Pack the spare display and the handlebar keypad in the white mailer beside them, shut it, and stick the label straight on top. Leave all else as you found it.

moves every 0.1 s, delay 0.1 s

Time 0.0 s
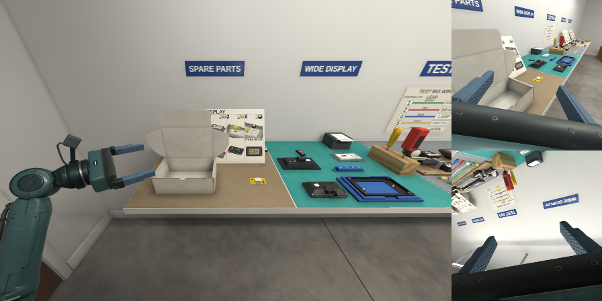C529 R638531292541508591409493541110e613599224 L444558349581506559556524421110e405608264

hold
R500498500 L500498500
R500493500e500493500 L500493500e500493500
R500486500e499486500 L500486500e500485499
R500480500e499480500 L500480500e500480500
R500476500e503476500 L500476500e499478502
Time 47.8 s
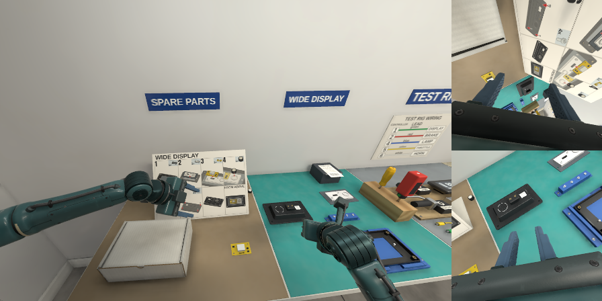C529 R572615334519569569596501473030e591615236 L473607354552574543517441579076e386564288

B518461470
B518462471
B517463472
B517465473
B516467474
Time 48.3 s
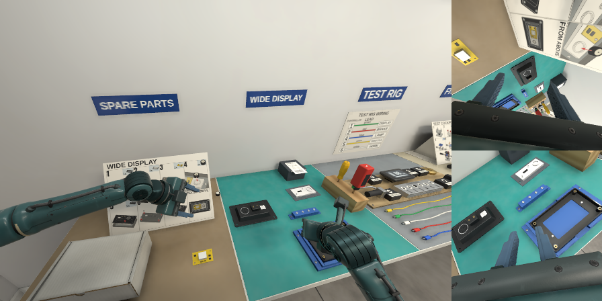C529 R572615334519569569596501473030e590615236 L473607354552574543517441579076e386564288

B515469475
B514471477
B513473480
B511476482
B510479483
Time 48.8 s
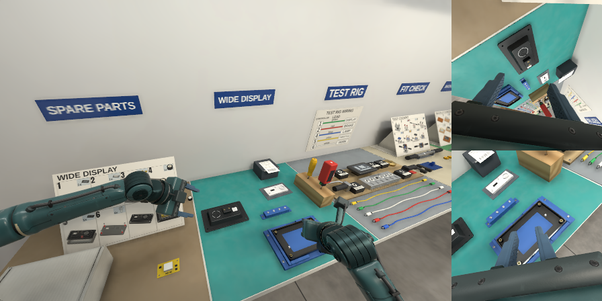C529 R572615334519569569596501473030e590615236 L473607354552574543517441579076e385564287

B509482485
B507485488
B506489491
B504492494
B503495496
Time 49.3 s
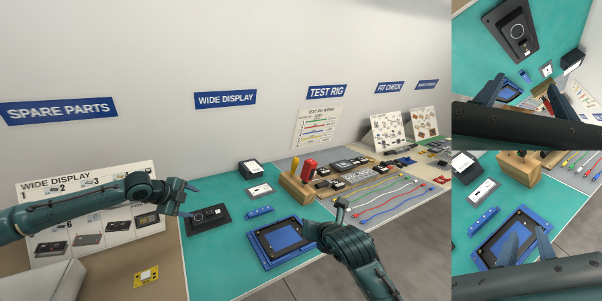C529 R572615334519569570596501473030e589615237 L473607354552574543517441579076e383564287

hold
B503496497
B507491493
B512484488
B516478483
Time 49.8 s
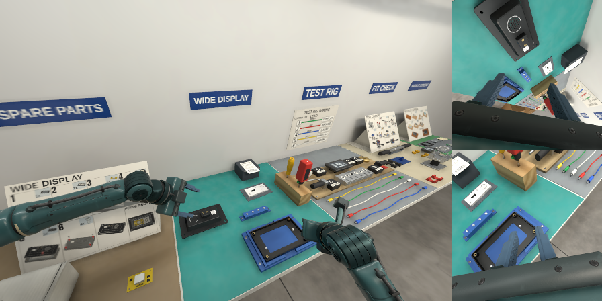C529 R572614334520569570596500473030e589615237 L473607354553573543517441579076e384564287

B520473479
B522470476
B524467474
B526465472
B526464472
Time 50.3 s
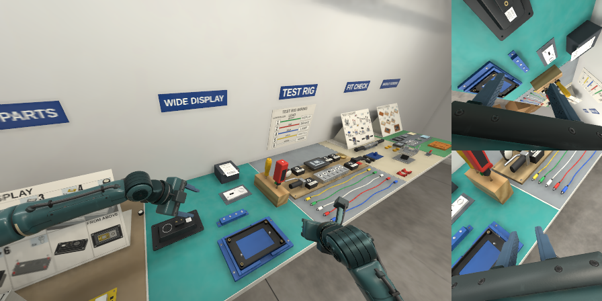C529 R572615334519569570596501473030e591615237 L473607354552573543517441579076e386564289

B526464472
B525466473
B523469476
B519473479
B516478482
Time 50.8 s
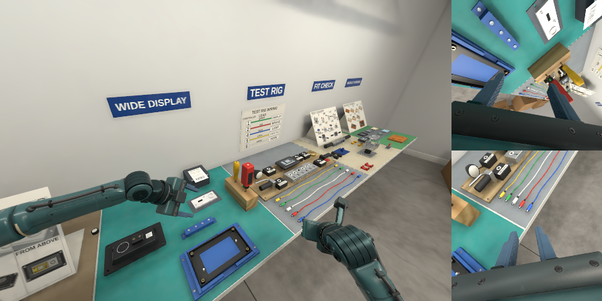C529 R572615334519569569596501473030e590615236 L473607354552574543517441579076e385564288

B512484486
L499500500 B508490491
B504495497
R499499499500500500500
hold
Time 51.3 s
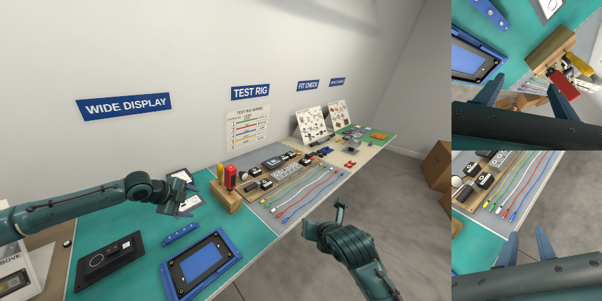C529 R572615334519569569596501473030e588615237 L473607354552574543517441579076e383564286

R500500500
hold
hold
hold
L499502517503492503475
L497503534507483507500
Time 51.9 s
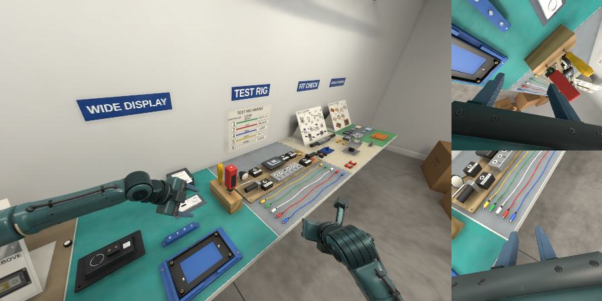C529 R572615334519569569596501473030e588615237 L473608355551574544516441579076e384565288

L496503543510474509500
L493502546513468511500
L492502545515465512500
L490502542515464513500
L488505540515464513500
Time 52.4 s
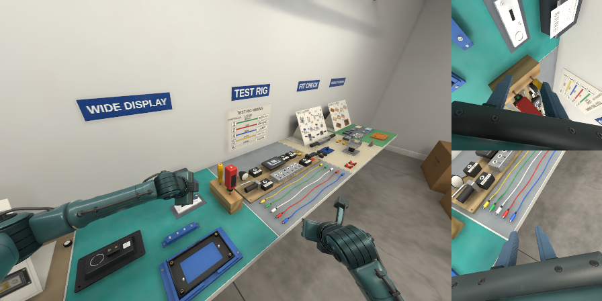C529 R572615334519569569596501473030e588615237 L469609378505566575489426566051e404577301

L486509538514465512500
L482517535513469511500
L480523531511475510500e549508513
L482523524507485506500
L487519517
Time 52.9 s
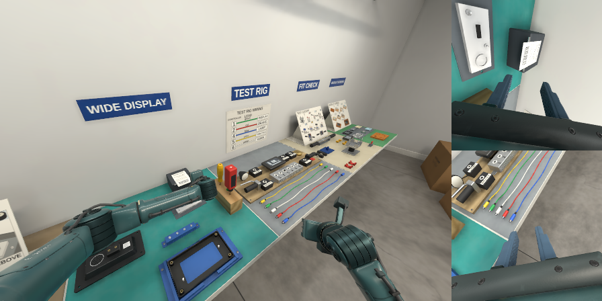C529 R572615334519569569596501473030e588615237 L460618396451545575475411538051e430583309

L493512508
hold
L500500500500500500500
L500500500
L498501502
